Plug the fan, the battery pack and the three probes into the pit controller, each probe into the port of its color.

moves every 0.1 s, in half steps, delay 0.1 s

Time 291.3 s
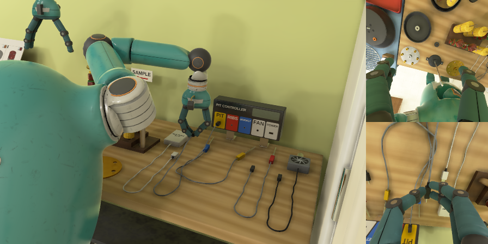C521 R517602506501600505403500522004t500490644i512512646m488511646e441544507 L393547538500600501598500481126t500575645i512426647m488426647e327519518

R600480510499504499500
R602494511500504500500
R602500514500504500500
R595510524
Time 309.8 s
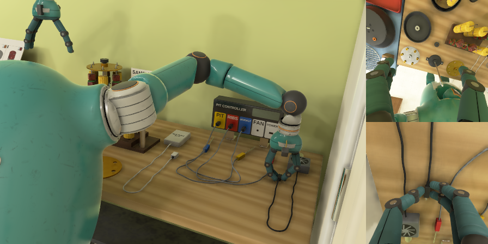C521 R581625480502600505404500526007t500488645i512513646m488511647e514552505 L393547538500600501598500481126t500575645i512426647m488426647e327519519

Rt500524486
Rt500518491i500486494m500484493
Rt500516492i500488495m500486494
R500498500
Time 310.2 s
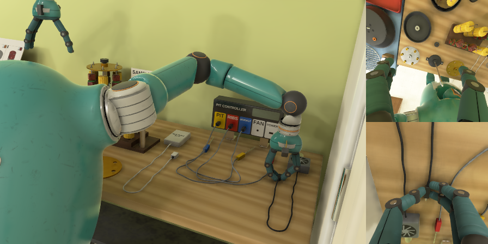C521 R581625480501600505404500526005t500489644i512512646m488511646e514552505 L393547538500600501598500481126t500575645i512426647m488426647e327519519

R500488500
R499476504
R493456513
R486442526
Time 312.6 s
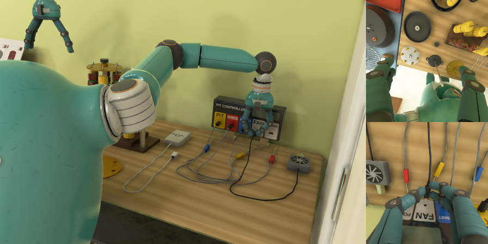C521 R567605518502600504403501525005t500489644i512512646m488511646e492546513 L393547538500600501598500481126t500575645i512426647m488426647e327519519

R510500516
R507500516
R506500514
R506500514t500517491i500487494m500485493
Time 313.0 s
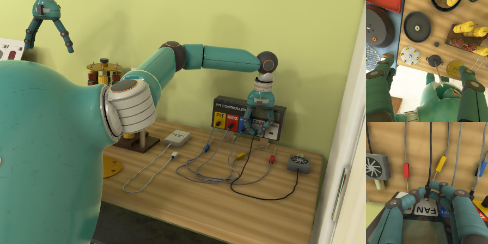C521 R569606521502600504403501525005t500489644i512512646m488511646e495546512 L393547538500600501598500481126t500575645i512426647m488426647e327519519

R509500517t500520490i500485494m500482492
R510500518t500522488i500483492m500480491
R511500523t500523488i500482492m500479490
R510502521t500522488i500481492
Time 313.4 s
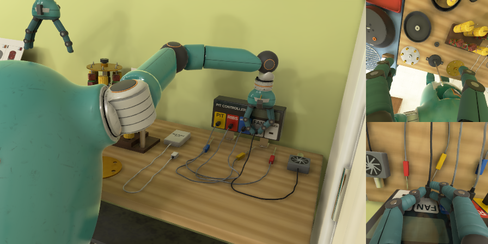C521 R570605523501600503403501525005t500490644i512513646m488512647e496547512 L392547537500600501598500481126t500575645i512426647m488426647e327519518

R509500520i500481492
hold
hold
R507500518
R504500513
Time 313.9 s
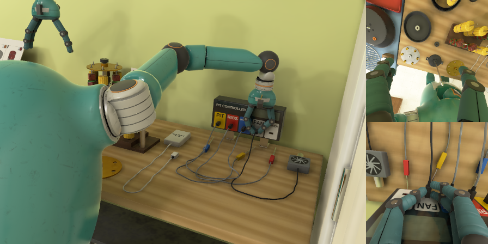C521 R570606523501600502403500525005t500491644i512514646m488512647e497547512 L392547537500600501598500481126t500575645i512426647m488426647e327519519

R501500504
R500500500
R497500497
R497500497
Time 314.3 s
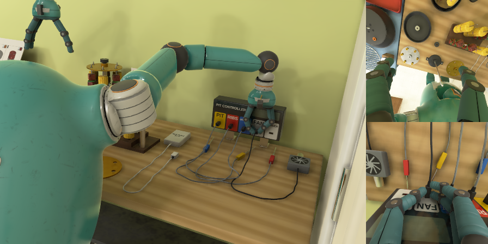C521 R570606523502600504403501525005t500491644i512513646m488512647e496547512 L393547538500600501598500481126t500575645i512426647m488426647e327519519

Rt500520489i500483492m500481491
Rt500521488i500482492m500480490
Rt500522487i500481491m500479490
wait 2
Rt500519489i500484492m500481491
R500500497t500507496i500493497m500492496
Rt500493500i500504500m500505499
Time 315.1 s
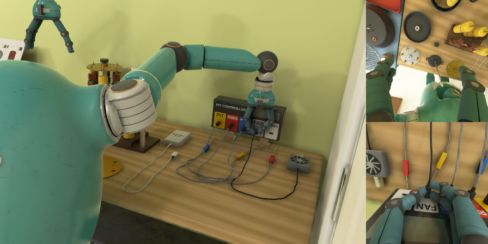C521 R570606523502600504403501525005t500491644i512513646m488512647e495547512 L393547538500600501598500481126t500575645i512426647m488426647e327519519

R500498497t500488502i500508501m500509500
R497486494t500487502i500509501m500510500
R489472492
R463464486t500497500i500503500m500503500e465468502
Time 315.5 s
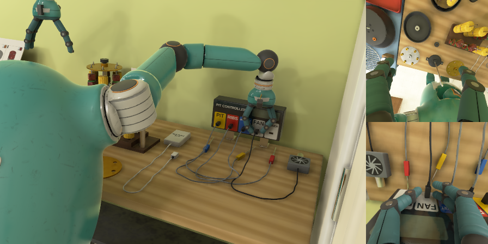C521 R569604522502600504403501525024t500479646i512520647m488520646e495546512 L393547538500600501598500481126t500575645i512426647m488426647e327519519

R436464485
R411480488i500499500
R395498489
R388510491
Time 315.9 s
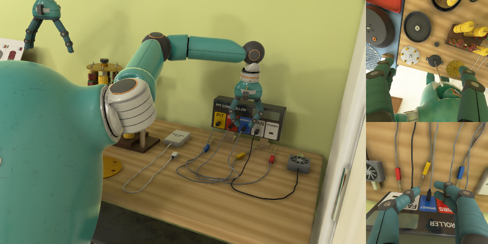C521 R554598519502600504403501525027t500478645i512521647m488522646e482541513 L393547538500600501598500481126t500575645i512426647m488426647e327519519

R388512491500500503500
R388514491
R388516491e392510481
R392526486499502501500e394512474
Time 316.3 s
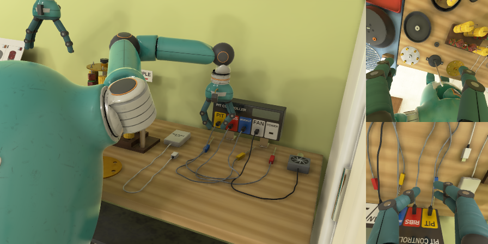C521 R530601517502600505403501525026t500478645i512521647m488522646e459542513 L393547538500600501598500481126t500575645i512426647m488426647e327519519

R398534481
R404544472
R412552466
R432546472
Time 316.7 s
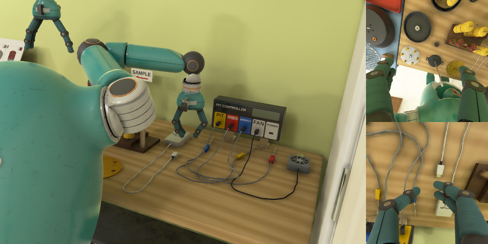C521 R509609512502600505403501526026t500478645i512521647m488522646e436547506 L393547538500600501598500481126t500575645i512426647m488426647e327519519

R450534479501500501500e455512472
R475518489e482494485
hold
hold
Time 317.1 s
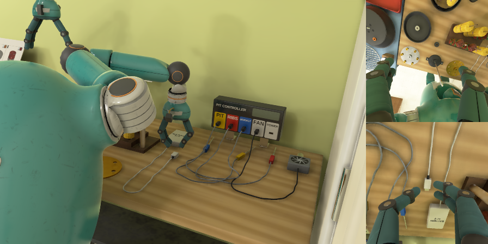C521 R500615508502600506403500526026t500478645i512521647m488522646e426551500 L393547538500600501598500481126t500575645i512426647m488426647e327519519

hold
hold
hold
hold
R499514501e499494499
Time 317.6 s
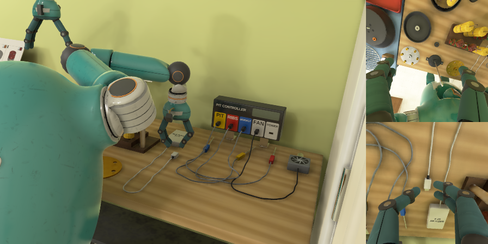C521 R500615508501600505403500526026t500478645i512521647m488522646e426551500 L393547538500600501598500481126t500575645i512426647m488426647e327519519

R496530501e501490499
R497540500500498500500e499504501
R499542499e501518504
R499532499
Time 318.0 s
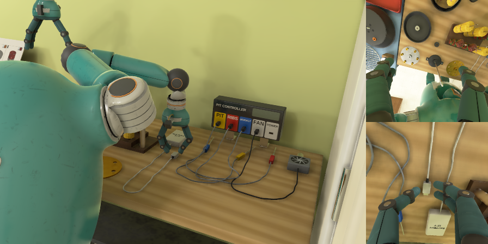C521 R500622508501600505403500525026t500478645i512521647m488522646e426550500 L393547538500600501598500481126t500575645i512426647m488426647e327519519

R499520501
R499510501
hold
hold
Ri500501500
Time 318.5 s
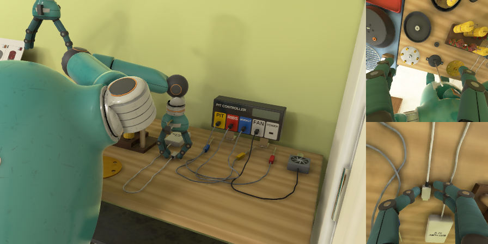C521 R500625508501600505403500525026t500478645i512520646m488522646e426553501 L393547538500600501598500481126t500575645i512426647m488426647e327519519

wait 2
R501502499t500505500i500496500m500496500
hold
Rm500496500
Rt500505500i500496500m500496500
Rt500505500i500496500m500496500
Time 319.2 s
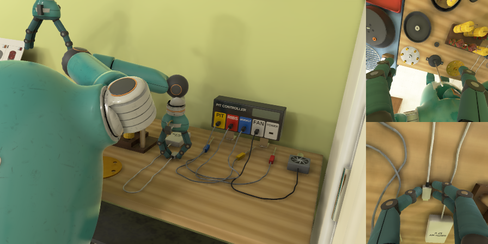C521 R500625508501600505403500525019t500482645i512518646m488518646e426553501 L393547538500600501598500481126t500575645i512426647m488426647e327519519

Rm500496500
R500502500t500500499i500499500m500495500
Rt500505498i500497499m500497499
R500502500t500515494i500490496m500490496
